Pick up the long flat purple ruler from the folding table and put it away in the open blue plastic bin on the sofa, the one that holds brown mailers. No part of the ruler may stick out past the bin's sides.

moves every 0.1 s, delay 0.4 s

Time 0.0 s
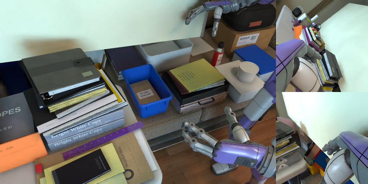C546 R563619455453572450416480550096t515488623i521606624m504606625r487607622e673586503 L542610333463503593593498537096t515512623i521394624m504394625r487393622e648610333

hold
Lt507496501i500497499m500499500
Lt537474501i501491496m500491499r500496499
Lt558443487i503475486m500478495r499487495
Lt552417467i505469479m500461482r497472485
Lt512410453i505469475m500464479r495469480
Lt487436463m501480487
Lt479467481i501497496m501493493r498491492
Lt488490496i498504505m500501500
Lt494506506i493527522m499522513r501512509
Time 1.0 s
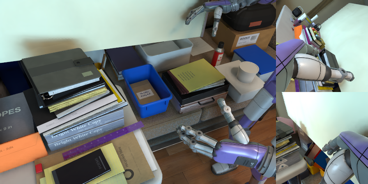C546 R563619455453572450416480550096t515488623i521606624m504606625r487607622e673586503 L542610333463503593593498537075t573463613i524373613m504371620r486380616e648610333

Lt492521512i491558527m499574515r502552520
Lt482535511i493580520m501600481r506591497
Lt470544500i497563507m502578458r507586459
Lt472537493m502535459r505550450
Lt481525494r502513467
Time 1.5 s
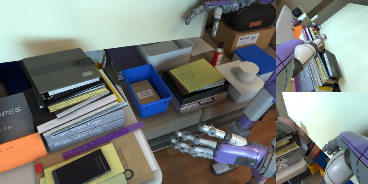C546 R563619455453572450416480550096t515488623i521606624m504606625r487607622e673586503 L542610333463503593593498538025t559400578i524365606m504355609r483360603e648610333

Lt492510496i500504499m501502493
Lt495503497m500501494r500500494
L500499500t497502498i500505498
R500502500 Li500504499m500500498r500500497
R500504500e503504493 L500499500e500504499
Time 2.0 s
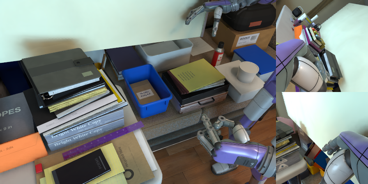C546 R563619455453572450416480550096t515488623i521606624m504606625r487607622e673586503 L542610333463503593593498538000t526452584i517446626m506456580r490460572e648610333

R500506500e505505490 Li500501500e501507498
R501507500500500499500e505505490
R500507500e507509485 Le501509497
R500510501e509512479 L500498500e501511497
R501514501501500499500e508512479 Le501513496
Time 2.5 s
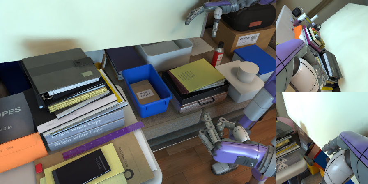C546 R563620456453572450416480550096t515488623i521606624m504606625r487607622e674586502 L542610333463503593593498537000t521456580i517452625m506456574r490460566e648610333

R503518501501500497500e504509486 Le500514495
R505522502501500496500e501505495 Le500515495
R506526502502500495500e500503499 L499498500e500517494
R506528503502500495500e499504500 Le500518493
R507529502502500495500e499506500 Le499519493
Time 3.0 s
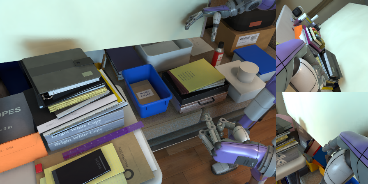C546 R564626456454574450415481550096t515488623i521606624m504606625r487607622e677591493 L543610333463503593593498538000t521456580i517452624m506456574r490460566e649616331

R507528502502500495500e499507500 Le499519493
R507529503502500494500e499508500 L500499500e498520492
R508530504502500494500e499510500 Le498521491
R508531503502500495500e499510500 Le497521491
R508530503502500496500e499511500 Le496520491
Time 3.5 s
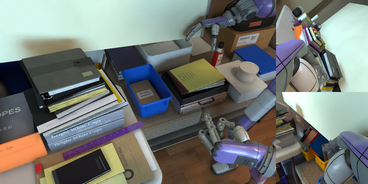C546 R567641457461579453414488549096t515488623i521606624m504606625r487607622e677594491 L542610333463503593593498538000t521456580i517452624m506456574r490460566e649626328

R508531503502500496500e499512499 Le496520491
R507529503502500496500e499513499 Le496519491
R507528503501500496500e499514499 L500500500e495518491
R507529503501500496500e499514499 Le494518491
R506527502502500496500e499514500 Le494517491
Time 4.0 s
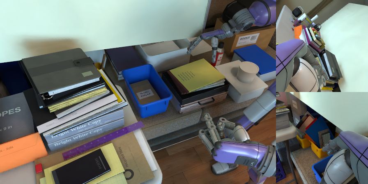C546 R572659459470585456413494549096t515488623i521606624m504606625r487607622e677599491 L542610333463503593593498538000t521456580i517452624m506456574r490460566e648637323

R506528502502500497500e499515500 Le494517491
R505524502501500498500e499514500 Le493515491
R505523502501500497500e499513500 Le493515492
R505522502e499514500 Le493514492
R504522502501500498500e499514499 L500501500e493514491
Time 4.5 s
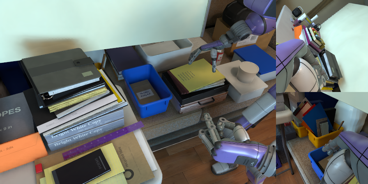C546 R576675461477588459413500549096t515488623i521606624m504606625r487607622e676607491 L542610333463503593593498537000t521456580i517452624m506456574r490460566e645647317

R504521501501500498500e499514500 Le492514491
R503520501500500498500e499514500 Le492514492
R504522501500500498500e499514500 Le491513491
R504522502501500498500e498515500 Le491513491
R503520501501500498500e498514500 Le490512491
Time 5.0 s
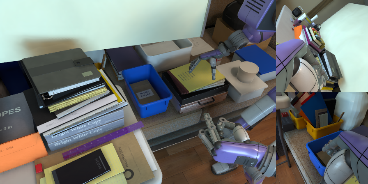C546 R579688462480590461413503549096t515488623i521606624m504606625r487607622e676615490 L542610333463503593593498537000t521456580i517452624m506456574r490460566e641655312

R502520501501500498500e498514500 Le490512491
R502519501501500498500e498514499 Le490512491
R502517501e498512499 Le490511491
R503517501500500498500e498511500 Le489511491
R503516501501500498500e498511500 Le490510492
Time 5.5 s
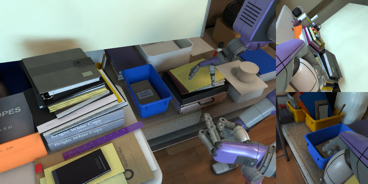C546 R581700463484591462413505549096t515488623i521606624m504606625r487607622e675623490 L542610333463503593593498537000t521456580i517452624m506456574r490460566e636662307

R502515501e498510499 Le492508494
R502514501500500499500e498510499 L501501500e493507495
R501513500500500499500e498509499 Le494506495
R501511500500500499500e498508500 Le494505495
R501510500500500499500
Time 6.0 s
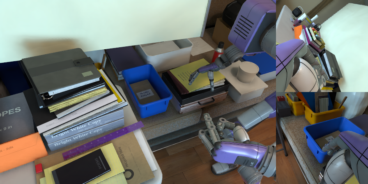C546 R582709463487592463413507549096t515488623i521606624m504606625r487607622e674629490 L542610333463503593593498537000t521456580i517452624m506456574r490460566e630668302

R501508501501500499500e499506500 Le496504497
R501507501e499505499
R500505500500500499500e499504500 L499502499
R500503500e499502501
R500502500
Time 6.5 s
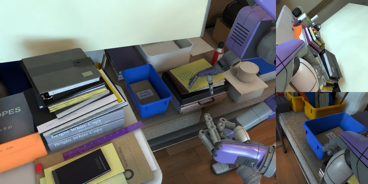C546 R583716463488592463413509549096t515488623i521606624m504606625r487607622e673634490 L543610333463503593593498537000t521456580i517452624m506456574r490460566e627671300

hold
L500501500
hold
hold
L498502502498500500500
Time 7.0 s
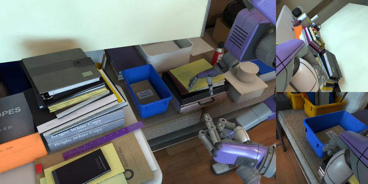C546 R583718464489593464413509549096t515488623i521606624m504606625r487607622e673635490 L542610333463503593593498537000t521456580i517452624m506456574r490460566e625672299

L495504503496499500500
L490508506493499501500
L486512510489499501500
L482517513485498502500
L479520515483498502500
L477521516482498502500
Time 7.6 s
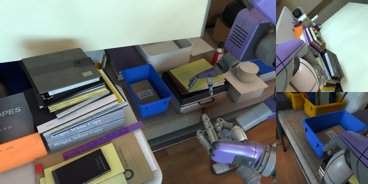C546 R583718464490593464413509549096t515488623i521606624m504606625r487607622e673635490 L541611334462507592592500538000t521456580i517452624m506456574r490460566e625671299

L476521517481497502500
L476521518481497502500
L476522518481498502500
L477522518481498502500
L476522518481497503500
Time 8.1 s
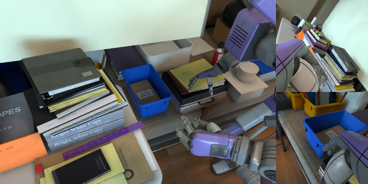C546 R583718464490593464413509549096t515488623i521606624m504606625r487607622e673635490 L530622342459533585591515539000t521456580i517452624m506456574r490460566e620669299

L476522518481497503500
L477522518481497502500
L477522518481497502500
L476522518481498502500
L476523519481498502500
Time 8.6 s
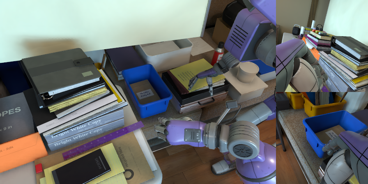C546 R583718464490593464413509549096t515488623i521606624m504606625r487607622e673636490 L516636351453559566588533534000t521456580i517452624m506456574r490460566e611668303

L477523519481497502500
L476523519481497503500
L477523518481498503500
L477523519481498502500
L477522518482498502500
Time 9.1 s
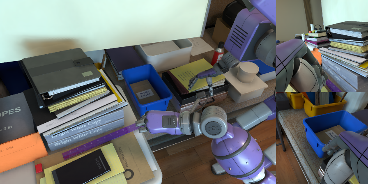C546 R583718464490593464413509549096t515488623i521606624m504606625r487607622e673636490 L502649360448576538586546523000t521456580i517452624m506456574r490460566e601667311

L481519515485498502500
L485516512488498502500
L490510508492499501500
L494506505495499501500e495498504
L497503502
